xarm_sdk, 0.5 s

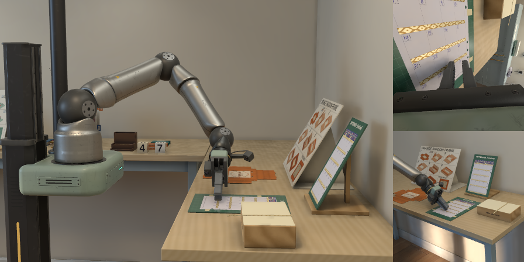R 471 -96 827, -1 -81 -59, 0 -59 81, 13. Camera 545 -1537 1178, -9 99 -12, 100 9 0
arm.set_servo_cartesian([471.3, -96.4, 827.3, 125.9, 0.1, -0.4])
arm.set_gripper_position(100)

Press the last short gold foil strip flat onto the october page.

arm.set_servo_cartesian([471.1, -108.1, 827.9, 125.8, 0.2, -0.3])
